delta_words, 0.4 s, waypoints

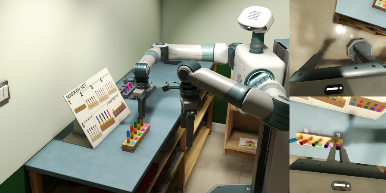R -19 943 1751, 0 100 0, 36 0 93, 15. L 159 755 1254, 0 100 0, -4 0 100, 128. Base. Camera 1836, 0 43 90, 100 0 0

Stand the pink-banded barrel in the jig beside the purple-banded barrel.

R down 3 tipaway 0 close 15 L right 0 tipaway 0
